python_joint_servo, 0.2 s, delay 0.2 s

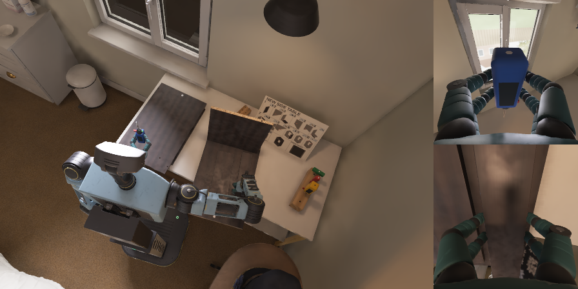R joints 70 85 -120 95 81 -40 100, 308 -488 816, 1 0 -100, 8 -100 0, 59, tips 19 -38 130, 19 38 131, -19 38 131, -19 -38 131. L joints -29 -5 -19 90 30 54 -131, 409 155 952, 93 25 26, -26 97 -2, 34, tips 18 27 131, 19 -23 129, -19 -24 129, -19 27 132. Torso joints 812. Base. Camera -172 -333 2448, 41 4 -91, 27 -96 8
right.servo_j([1.225, 1.485, -2.097, 1.658, 1.417, -0.703, 1.746])
right.gripper.move(0.059)
right.move_thumb(0.019, -0.038, 0.130)
right.move_index(0.019, 0.038, 0.131)
right.move_middle(-0.019, 0.038, 0.131)
right.move_ring(-0.019, -0.038, 0.131)
left.servo_j([-0.511, -0.087, -0.336, 1.578, 0.531, 0.941, -2.278])
left.gripper.move(0.034)
left.move_thumb(0.018, 0.027, 0.131)
left.move_index(0.019, -0.023, 0.129)
left.move_middle(-0.019, -0.024, 0.129)
left.move_ring(-0.019, 0.027, 0.132)
torso.move(0.812)
base.move(0.000, 0.000, 0.000)

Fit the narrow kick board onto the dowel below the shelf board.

right.servo_j([1.245, 1.529, -2.073, 1.699, 1.410, -0.746, 1.737])
right.gripper.move(0.045)
right.move_thumb(0.019, 0.004, 0.115)
right.move_index(0.019, -0.023, 0.095)
right.move_middle(-0.019, -0.023, 0.095)
right.move_ring(-0.019, 0.023, 0.096)
left.servo_j([-0.512, -0.088, -0.336, 1.580, 0.531, 0.940, -2.279])
left.gripper.move(0.019)
left.move_thumb(0.018, -0.014, 0.110)
left.move_index(0.020, 0.028, 0.083)
left.move_middle(-0.018, 0.027, 0.084)
left.move_ring(-0.018, -0.029, 0.092)
